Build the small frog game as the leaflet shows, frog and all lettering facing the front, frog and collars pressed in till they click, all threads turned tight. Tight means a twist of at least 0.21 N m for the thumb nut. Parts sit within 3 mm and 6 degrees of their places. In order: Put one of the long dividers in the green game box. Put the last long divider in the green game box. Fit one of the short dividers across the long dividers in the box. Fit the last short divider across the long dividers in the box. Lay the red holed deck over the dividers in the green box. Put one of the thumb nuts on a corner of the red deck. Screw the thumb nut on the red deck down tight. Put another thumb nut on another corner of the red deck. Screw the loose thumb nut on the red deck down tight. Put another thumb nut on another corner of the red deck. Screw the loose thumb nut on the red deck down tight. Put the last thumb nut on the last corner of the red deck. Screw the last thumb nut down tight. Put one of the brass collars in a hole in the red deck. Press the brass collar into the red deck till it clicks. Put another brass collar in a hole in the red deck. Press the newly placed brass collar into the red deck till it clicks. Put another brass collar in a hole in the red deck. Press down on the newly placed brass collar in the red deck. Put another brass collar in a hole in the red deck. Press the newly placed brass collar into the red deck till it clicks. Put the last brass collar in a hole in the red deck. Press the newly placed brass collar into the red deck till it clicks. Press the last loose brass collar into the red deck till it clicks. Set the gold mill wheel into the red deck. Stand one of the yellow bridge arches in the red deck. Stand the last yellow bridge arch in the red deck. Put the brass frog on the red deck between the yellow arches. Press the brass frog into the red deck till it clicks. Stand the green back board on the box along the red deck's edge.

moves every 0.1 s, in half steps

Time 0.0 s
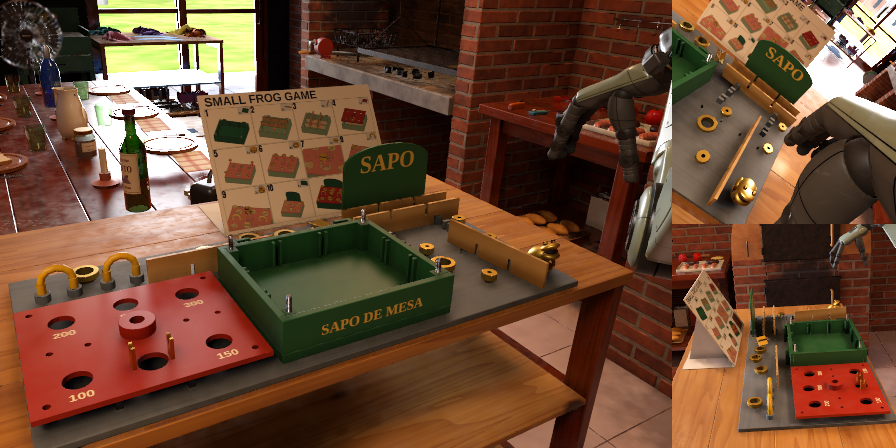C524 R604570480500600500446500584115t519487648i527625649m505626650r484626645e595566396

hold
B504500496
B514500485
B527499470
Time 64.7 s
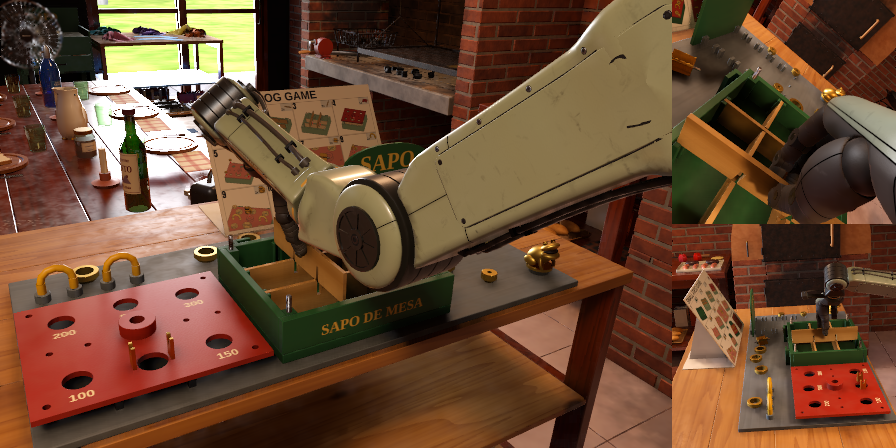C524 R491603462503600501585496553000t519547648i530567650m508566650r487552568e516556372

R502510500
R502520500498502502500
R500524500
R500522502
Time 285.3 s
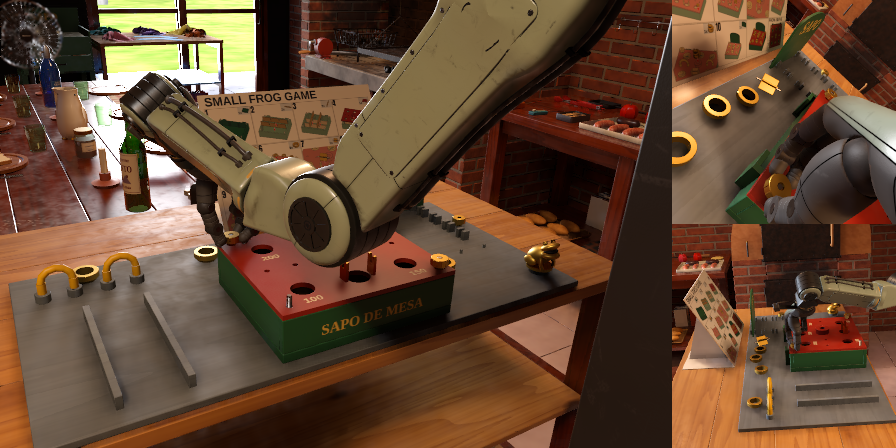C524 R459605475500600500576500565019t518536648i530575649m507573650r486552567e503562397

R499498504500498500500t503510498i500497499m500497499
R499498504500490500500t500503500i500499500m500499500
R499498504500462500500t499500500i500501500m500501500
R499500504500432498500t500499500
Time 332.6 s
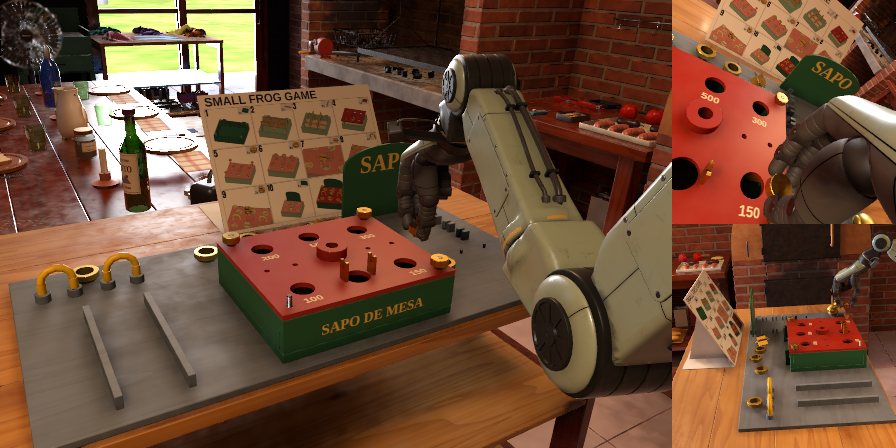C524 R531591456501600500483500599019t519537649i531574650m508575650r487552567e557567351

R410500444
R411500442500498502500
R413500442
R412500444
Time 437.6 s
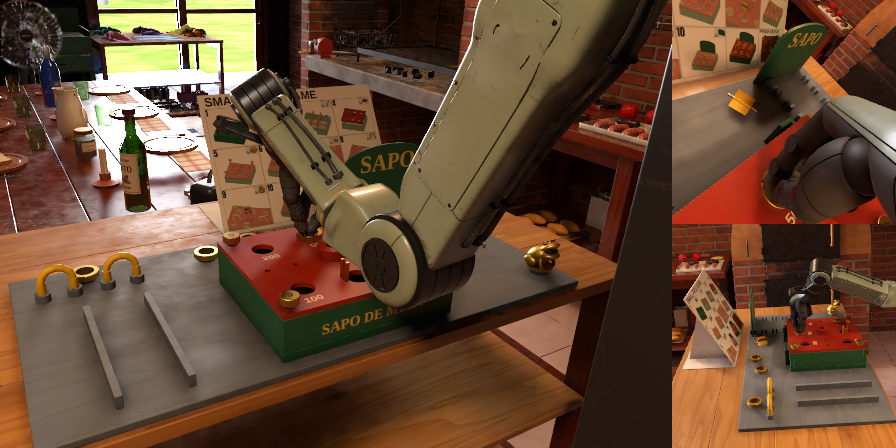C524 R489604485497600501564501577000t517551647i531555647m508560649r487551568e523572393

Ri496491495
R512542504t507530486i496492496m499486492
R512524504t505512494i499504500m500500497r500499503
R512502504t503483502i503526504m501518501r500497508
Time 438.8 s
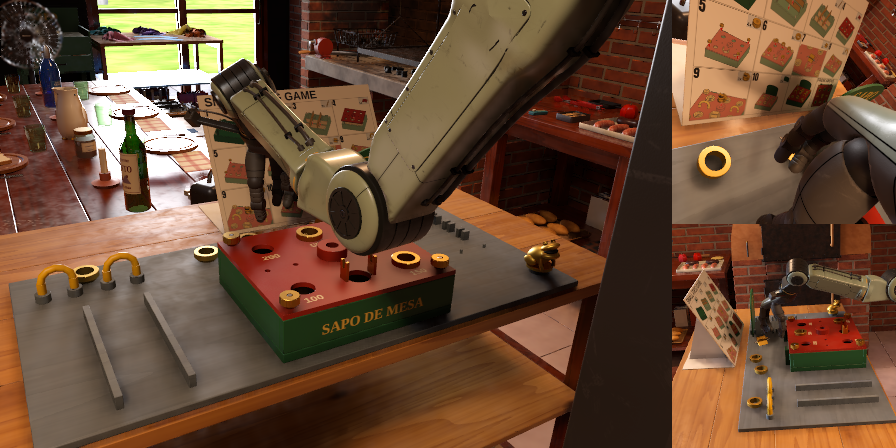C524 R471604505501600499536501593058t520518649i531595650m508595650r487549580e514563405

R435530568504466502500
R440536561504468502500
R460546543502480502500
R481552524502490502500
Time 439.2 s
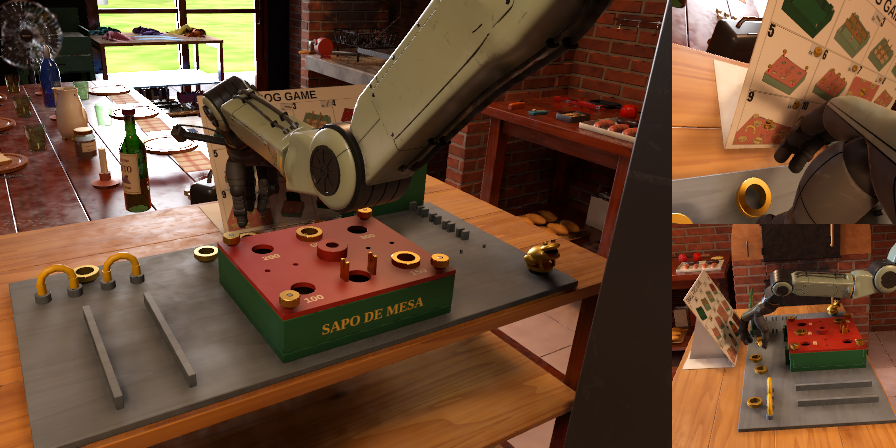C524 R460613516502600499518501598058t520518649i531595650m508595650r487549580e508555415

R493544507
R500532500
hold
R502506500
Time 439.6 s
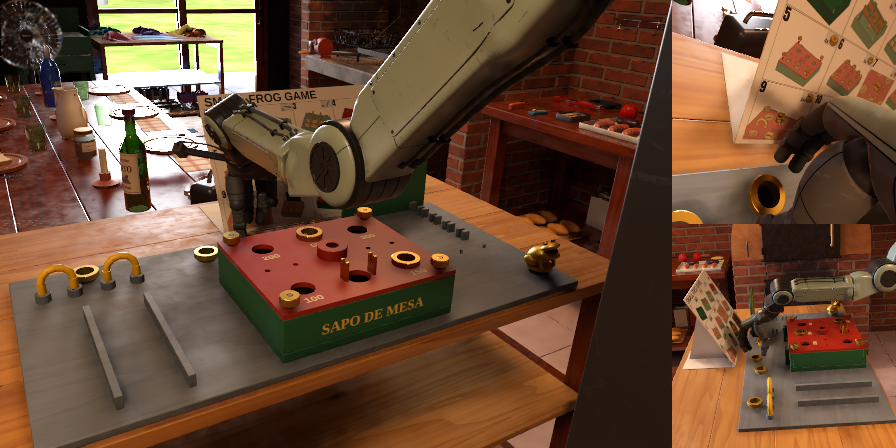C524 R460618516501600500517500599058t520518649i531595650m508595650r487549580e508554416

hold
hold
R500510500t500503500i500497500m500498500
R502520498502500502500t500506500i500495500m500495500
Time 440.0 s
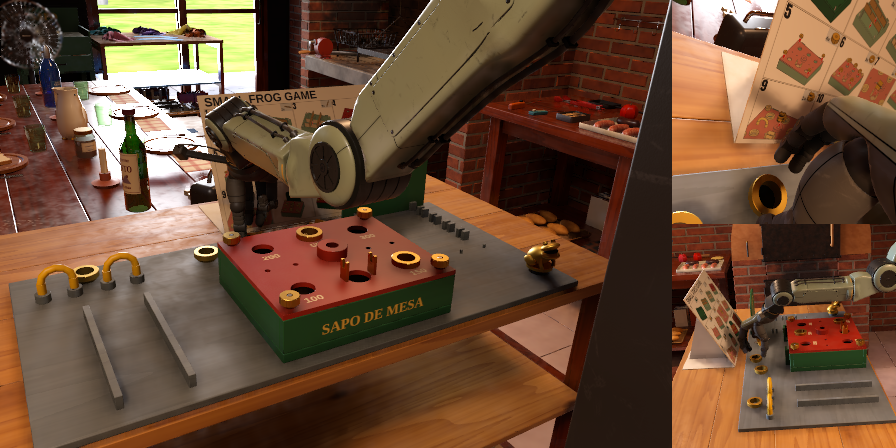C524 R460620517500600500517500599055t520519649i531593650m508594650r487549580e508554416

R502524498i500495500m500495500
R500522500t500504500i500495500m500495500
R500516502t500503500i500495500m500495500
R500510500t500503500i500495500m500495500
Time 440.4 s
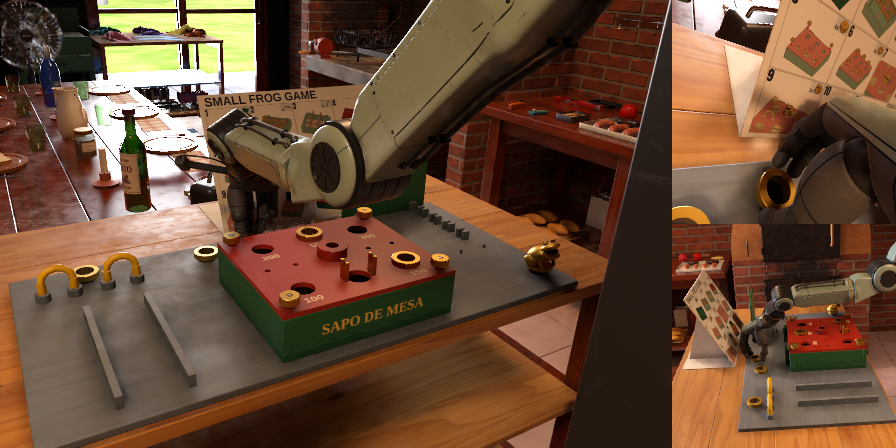C524 R460624517500600500517500599044t520524649i531586650m508587650r487549580e508554416

R500506500t500499500i500495500m500495500
Ri500495500m500495500
Ri500495500m501500500
Rt500510499i499497499m500497499r500500499
Rt501520496i499494498m499494497r500500496
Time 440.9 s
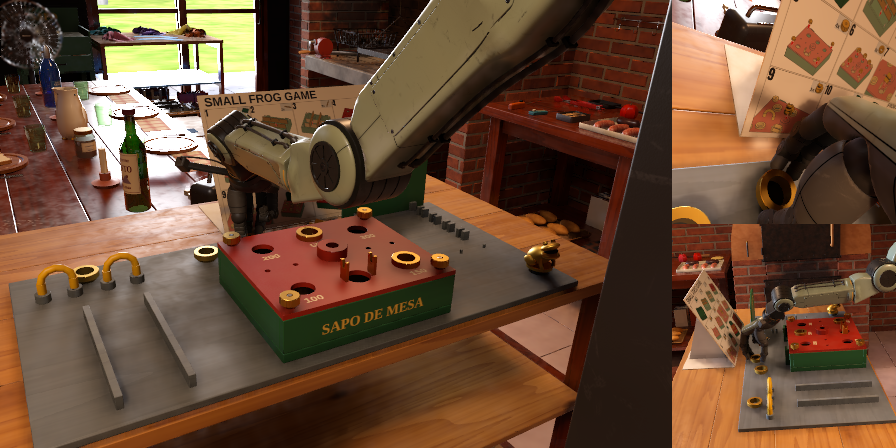C524 R460625517499600501517500599040t520523649i531582650m509583650r487549580e508554416

R500500498t502527494i499491497m499489496
Rt502524494i499490497r500500496
R500496500t502524494i499488497m500488496r500500497
R500478500r500500497
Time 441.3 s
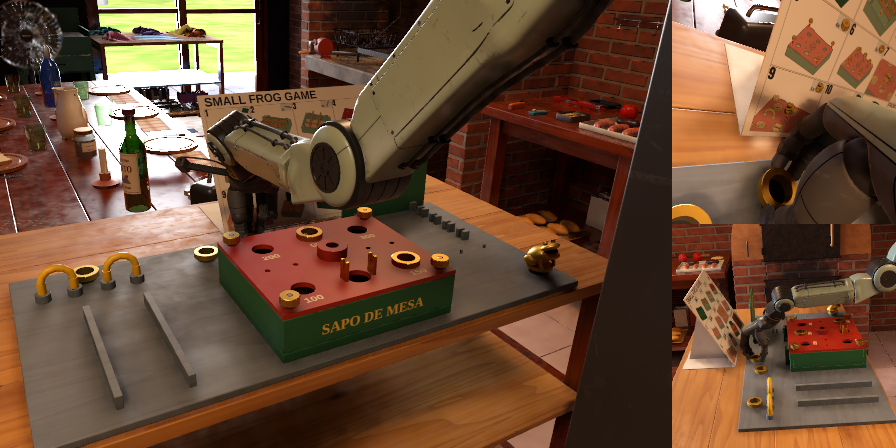C524 R460625517499600501517500599037t520527648i531582650m508583649r487549575e508554416

R500454498r500500497
R503432492r500501497
R507420481500502500500
R512434453498510500500r500501497
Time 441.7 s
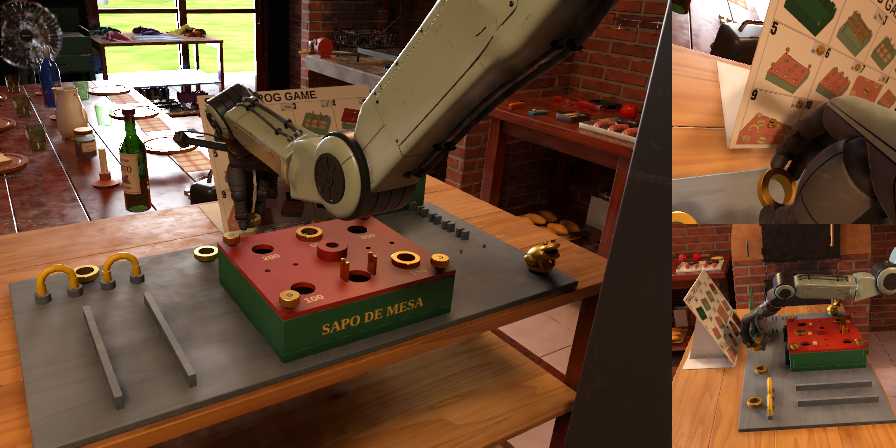C524 R461611515499600501518499598037t520526648i531582650m508583649r487550571e510557413

R519454428498518498500
R523466414498522498500r500501497
R524468410498522500500
R526470409498520500500
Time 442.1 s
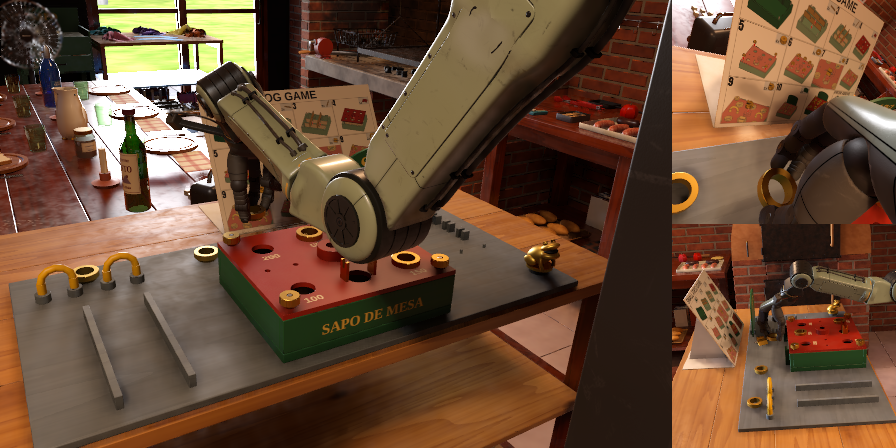C524 R466602497499600501532499595037t520526648i531582650m508583649r487551568e513565401

R526470411498520498500
R523470412496522498500
R523476416496520498500
R518500438496514498500
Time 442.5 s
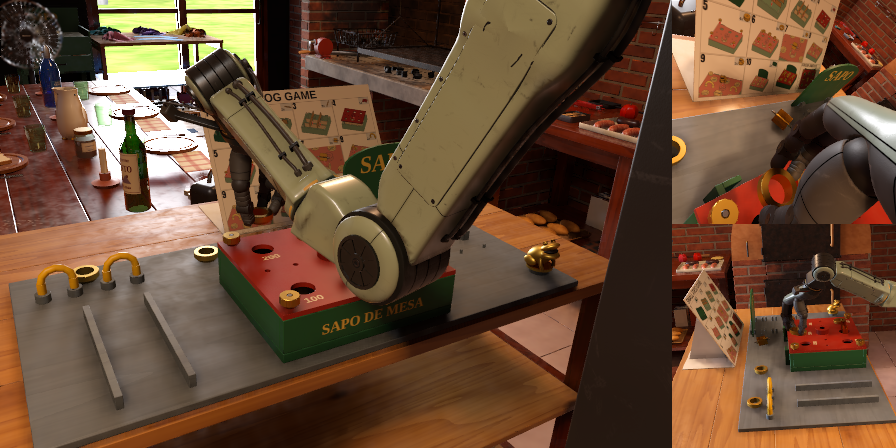C524 R471595478499600501546499589037t520526648i531582650m508583649r487551567e517571391

R511526461498510498500
R504534482
R501530496
R500518500498500500500
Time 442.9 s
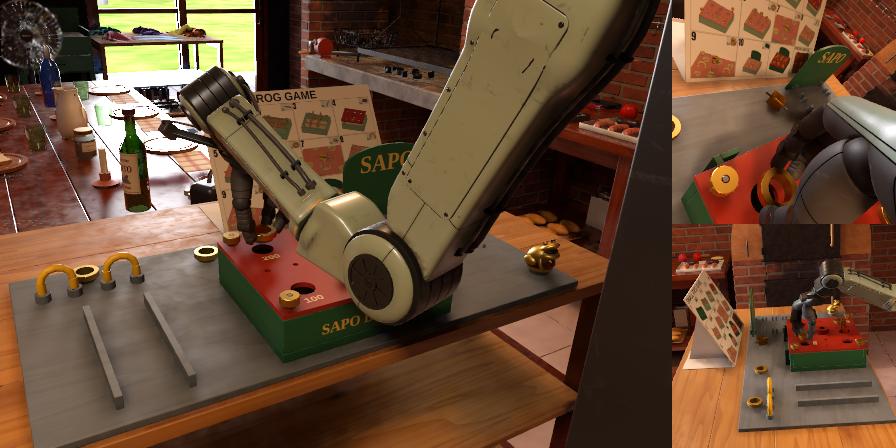C524 R472601472500600501550499587037t520526648i531582650m508583649r487551567e519573387

hold
hold
hold
R502506500
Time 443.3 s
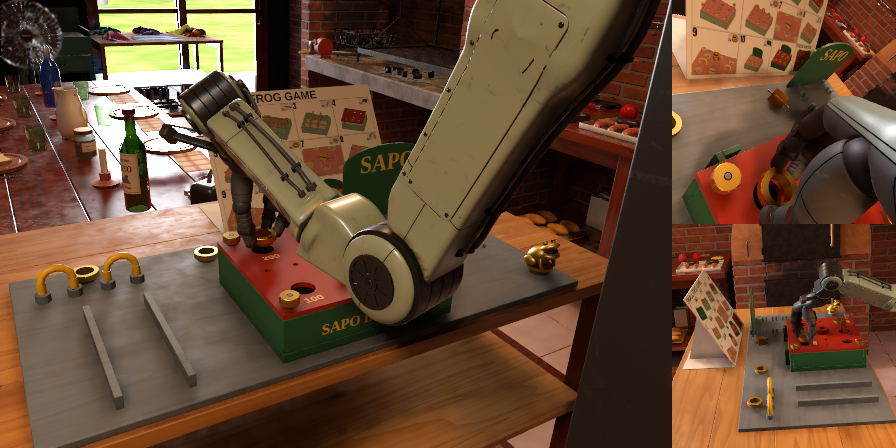C524 R472602472500600500550500587037t520526648i531582650m508583649r487551567e519573387

R502514502
R500516502
R500510500
R500506500
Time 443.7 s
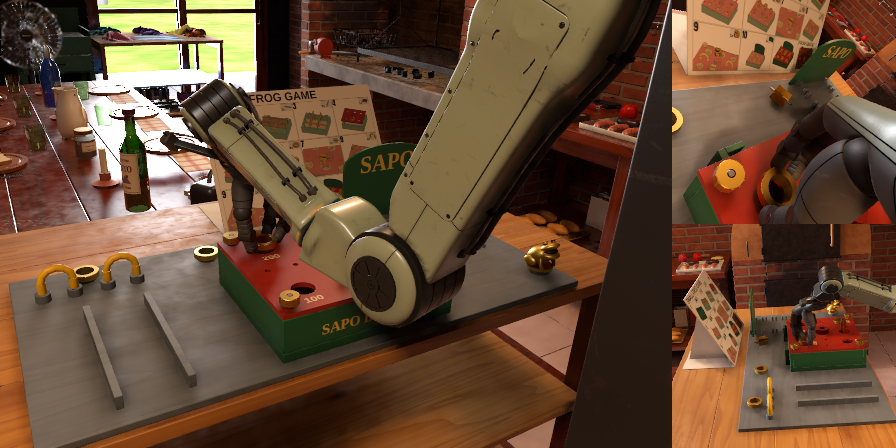C524 R473605473500600500550500587037t520526648i531582650m508583649r487551567e520573386

R500504500
hold
hold
R498502500
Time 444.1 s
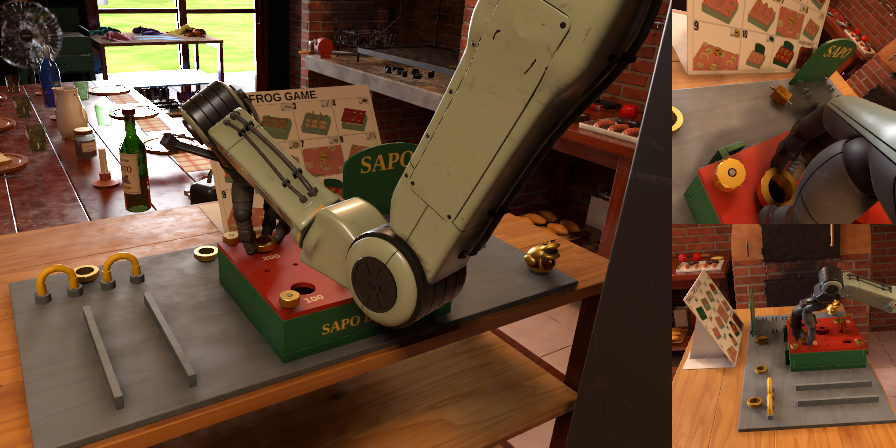C524 R473605473500600500550499587037t520526648i531582650m508583649r487551567e520573386

R496502498
R496500498
R498498500
hold
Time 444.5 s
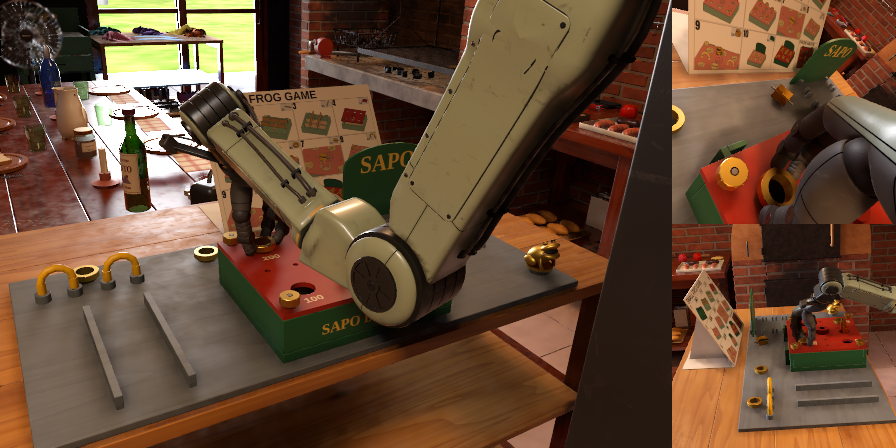C524 R472606472500600500550500587037t519527648i531582650m508583649r487551567e520573386

hold
R502498498
R506498497
R506500501
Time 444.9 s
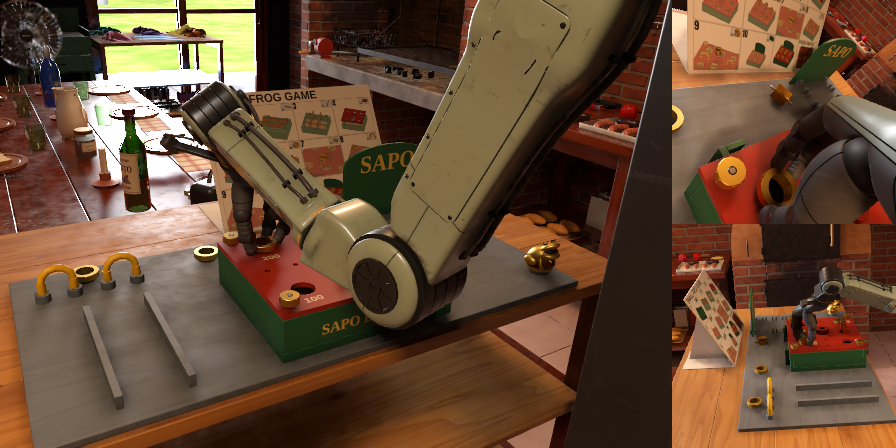C524 R473605472500600501550500587037t520526648i531582650m508583649r487551567e520574386

R503500504
R499500506
R498500504
hold
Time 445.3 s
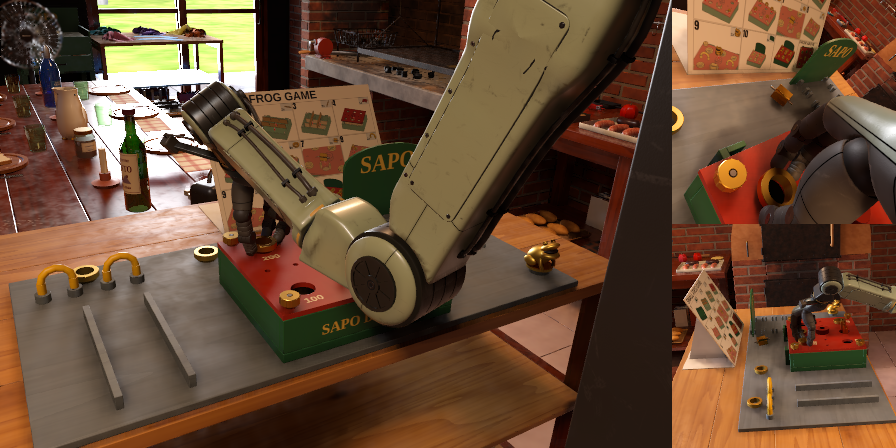C524 R472606473500600500550500587037t520526648i531582650m508583649r487551567e520573386

R500500498
hold
hold
hold
R500498500t501512498i499494499m500494499
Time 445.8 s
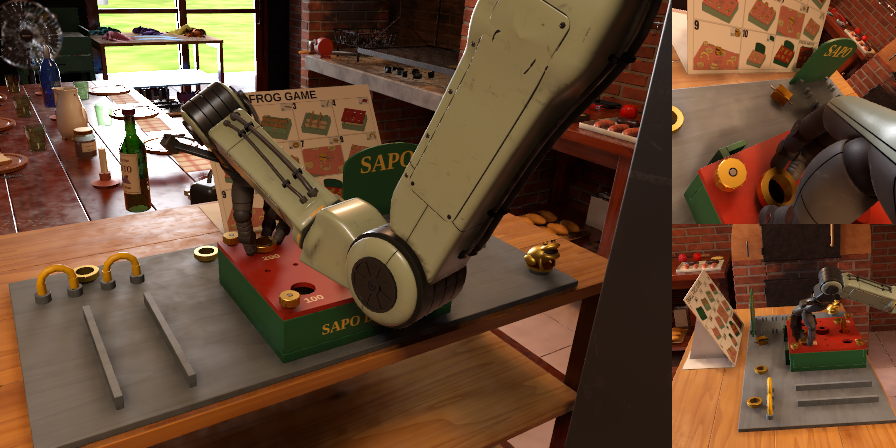C524 R473606473500600500550500587037t520526648i531582650m508583649r487551567e520573386

Rt500499500i500499500m500499500
R500496500i500501500m500501500
R500496500
Rt500501500i500501500m500501500
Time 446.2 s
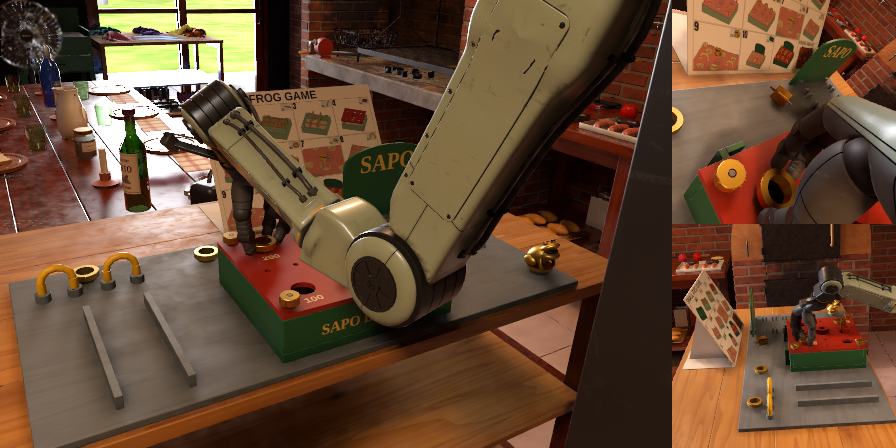C524 R472605473500600500550500587041t520524648i531584650m508585650r487551567e520573386

Rt500499500i500501500m500501500
Rt500496500i500505500m500505500r500500501
Rt500495500i500507500m500507500r500498506
Rt500497500i499506500m500505500r500497508
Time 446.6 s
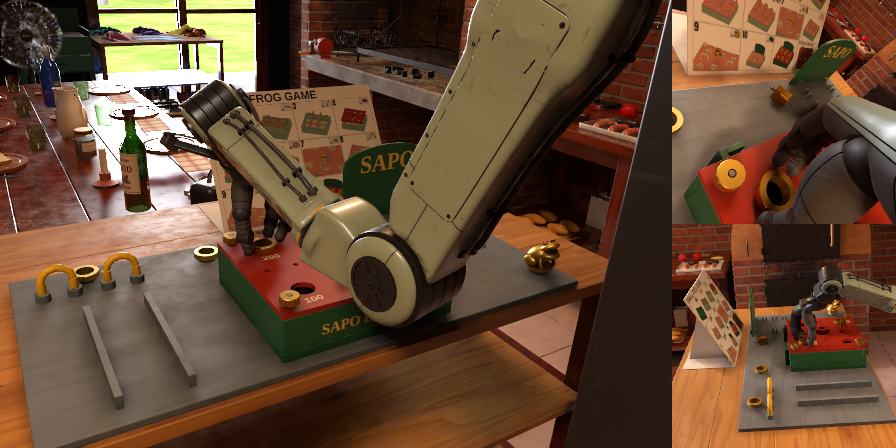C524 R472605473500600500550500587051t519520649i531589650m509591650r487549571e520573386

R500496498t500505500i499496500m500496500r500498510
R499490496t500507500i499495500m500495500
R499486494t500506500i500495500m500495500
R499486496t500504500i500495500m500495500
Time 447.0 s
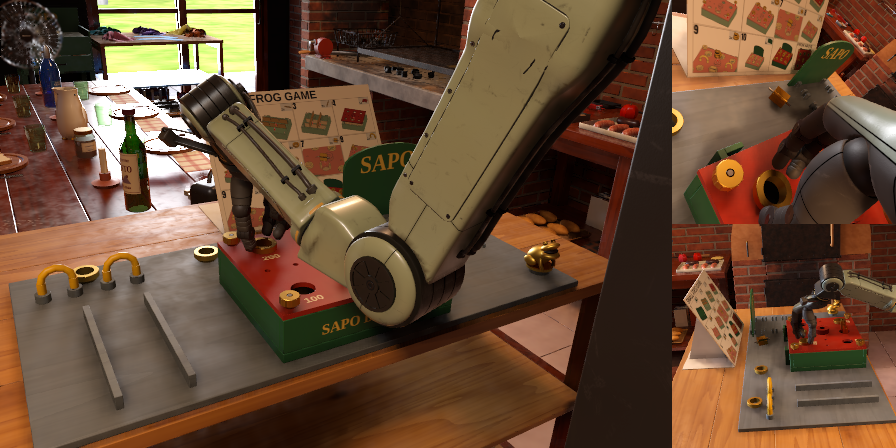C524 R472603472500600500550500587040t520526649i531585650m508586650r487548579e519573386

R500490498t500504500i500495500m500495500
R500494500i500495500m500495500
Rt500504500i500495500m500495500
Rt500504500i500495500m500495500
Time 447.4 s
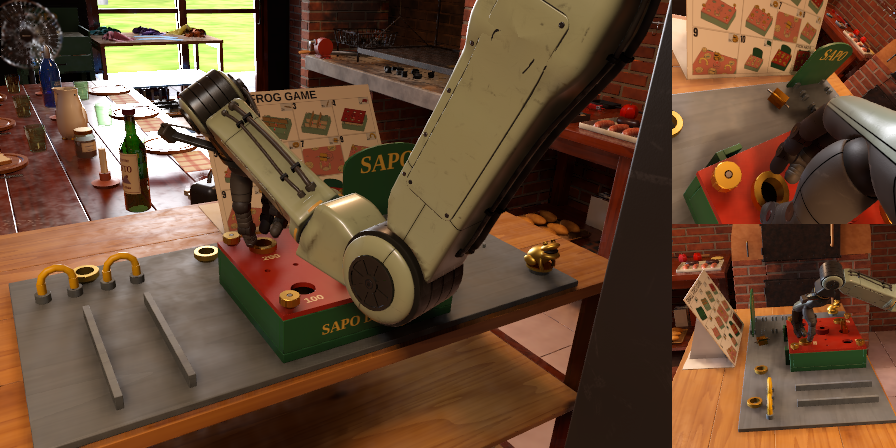C524 R472602472500600500550500587029t520531649i531578650m508579650r487548579e519573386

Rt500504500i500495500m500495500
Rt500504500i500495500m500495500
Rt500504500i500495500m500495500
Rt500505500i500495500m500495500
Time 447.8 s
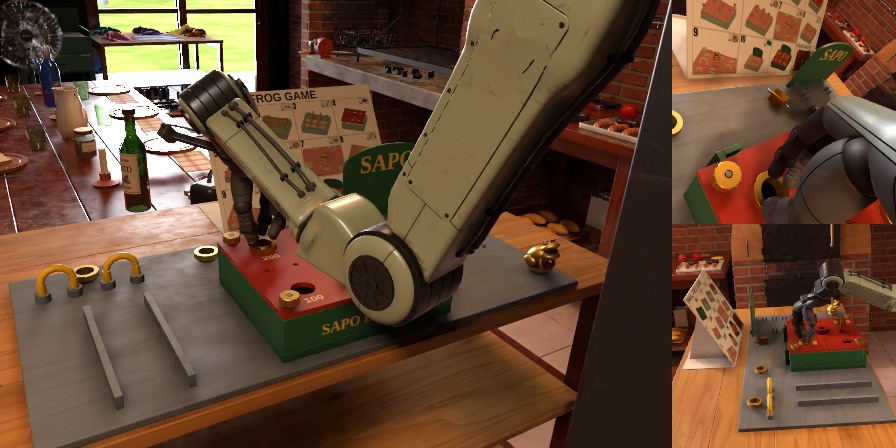C524 R472602472500600500550500587018t520535649i531572650m508572650r487548579e519573386

Rt500505500i500495500m500494500
Rt500505500i500495500m500494500
R500504500t500505500i500494500m500494500
R500512500t499505500i500494500m500494500
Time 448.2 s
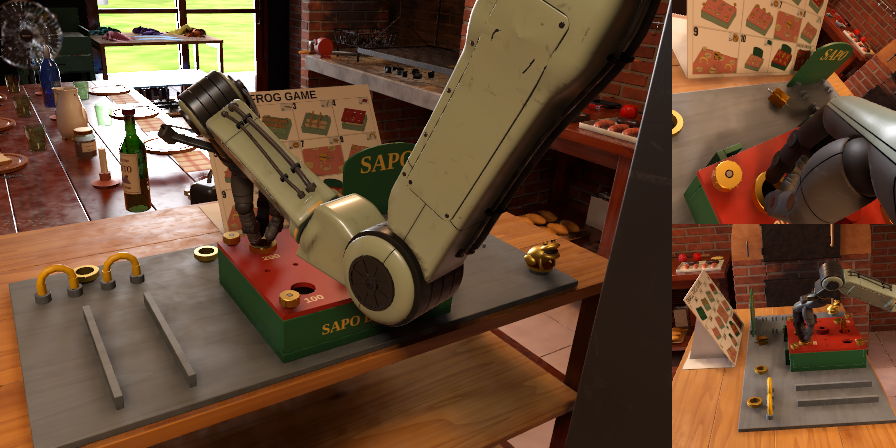C524 R472602472500600500550500587004t520542649i531565650m508565650r487548579e519573386

R500518500t499505500
R500518500t500505500
R502526498t500507500
R502534500t500508499
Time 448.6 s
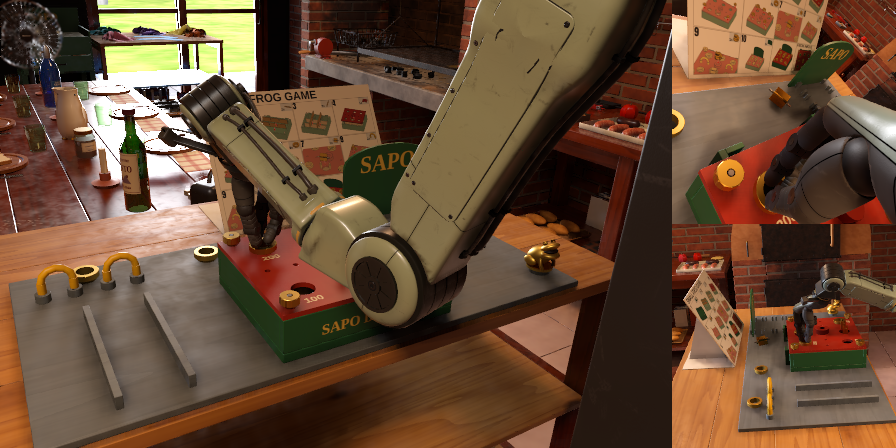C524 R472603472499600501550499587000t520544650i531563651m509562650r487548579e519573386

R502540500t501513496i499494498m499495498r500500499
R502542502t502518493i498492496m499493496r500501497
Rt503528488i497487494m498489493r500500496
Rt506536483i496486493m498485491
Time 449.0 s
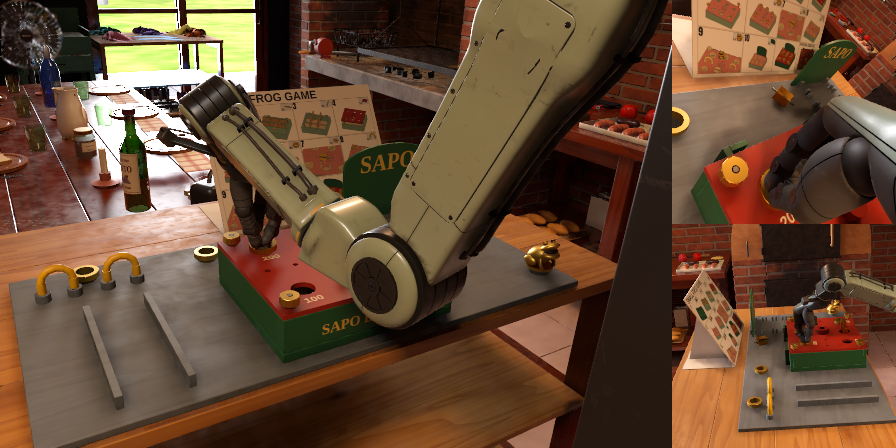C524 R471603471498600501549500587000t517548648i530557648m507561649r487549576e519573386

Ri496485494m498482490r500500497
Rr500500497
R511538505i498485493r500500497
R509540505t506527489i502491495m498491494r500501497
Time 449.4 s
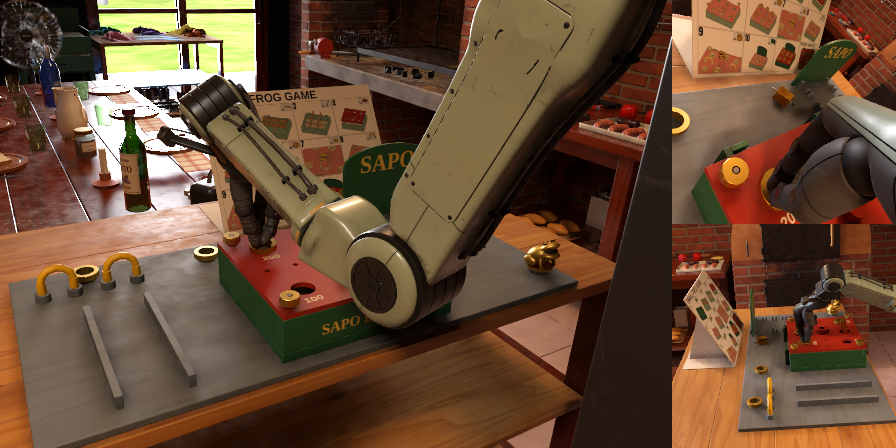C524 R471603471498600500549501587000t517548648i528556648m509558649r487549572e519573386

R509544505499500494500t507536483i499484492m497485491r500501497
R509548505i497486494r500501497
Rt507535483i496487494r500501498
R509548505r500501498
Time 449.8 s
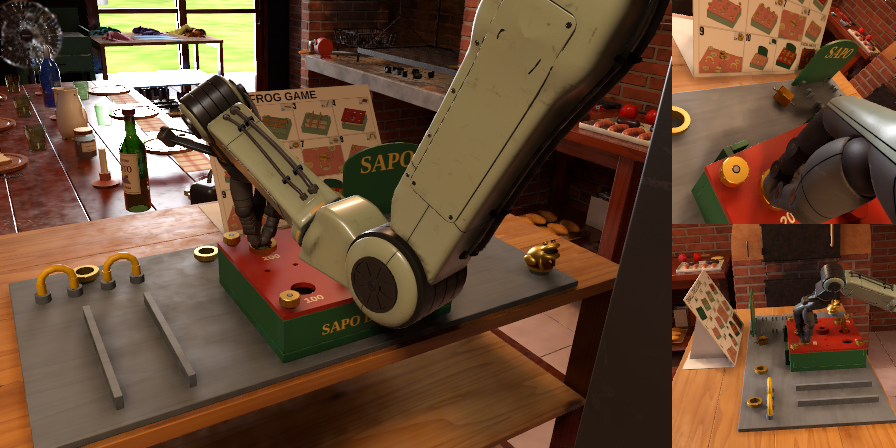C524 R471604471498600500549501587000t518548648i530554648m509558649r487550569e519573386

Rr500502499
Ri495490495r500501499
R509542505t506532485i495491496m497486492
R509526505t504515493i499503500m499500497r500499503
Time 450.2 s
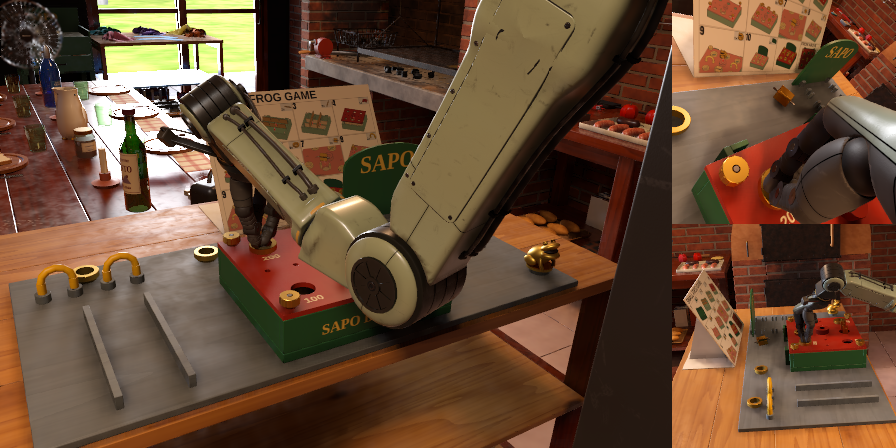C524 R471604471498600500549501587000t518549648i529556649m509559649r487551568e519573386

R509504505t502486501i502525503m500525503r500497508
R509478505t502471501i504537502m500534502r500499508
R499460510502498498500t501467502i501534501m500527501r500499507
R475466525502492498500t500480500i499519499m499515499r500499505
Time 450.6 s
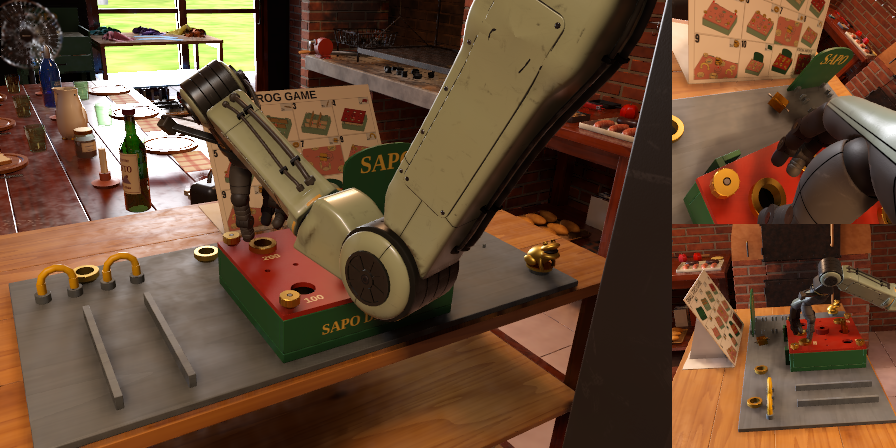C524 R472599473500600500549500587046t520524649i532589651m509589651r487549576e518573388

R454488543500486498500i498506499
R436514556500480500500t500499500
R431532566500476500500
R433534568502476502500
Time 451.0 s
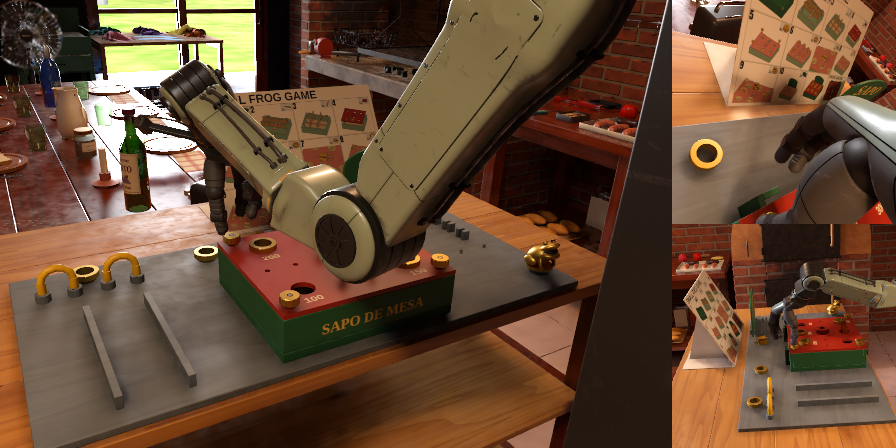C524 R457602486501600499534500594059t517516649i530595650m508595650r487548580e510567396

R435532564502478502500
R436536562502478502500
R440538557504478502500
R459548539504486502500
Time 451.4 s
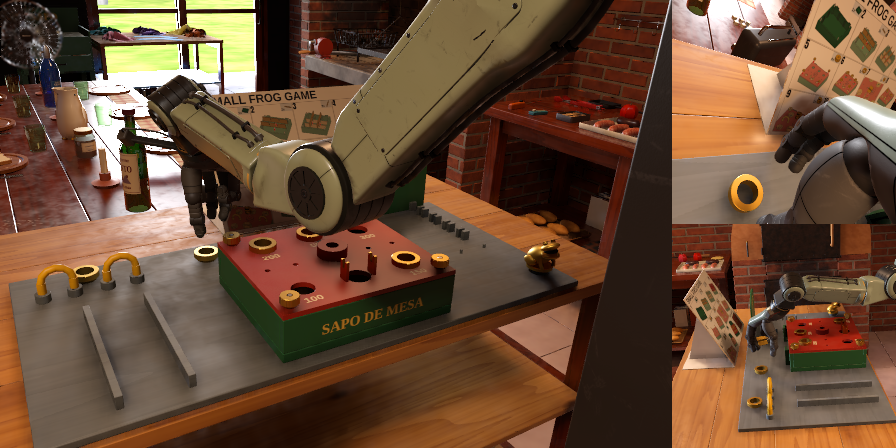C524 R444610499501600499518500598058t519517649i530595650m508595650r487548580e502557406

R479552520502494502500
R493542507
R500530500
R500516498
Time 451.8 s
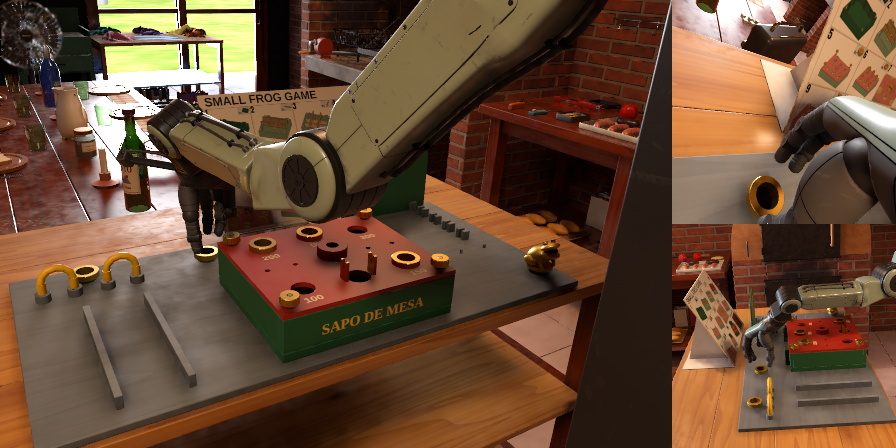C524 R443618500501600500517500599058t519517649i530595650m508595650r487548580e501555408

hold
R500500500
hold
R502504500t500503500i500498500m500497500
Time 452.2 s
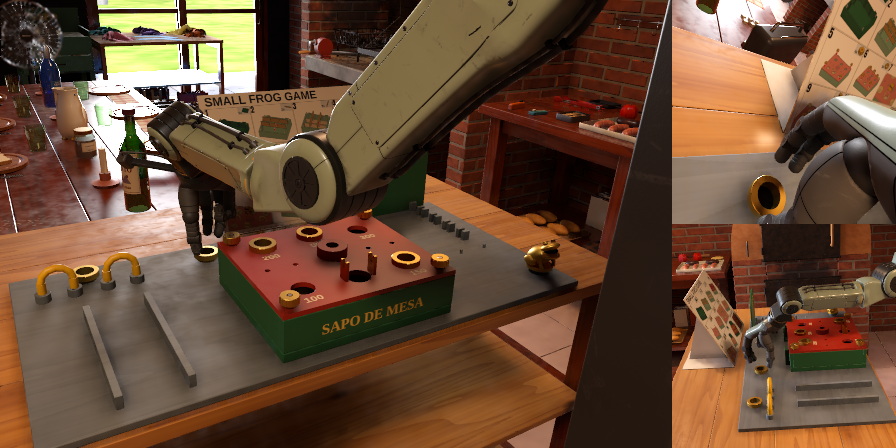C524 R442618500501600500517500599058t519517649i530595650m508595650r487548580e501555408

R502514500t500506500i500495500m500495500
R502520500m500495500
R502522500t500505500i500495500m500495500
R500520500t500504500i500496500m500495500
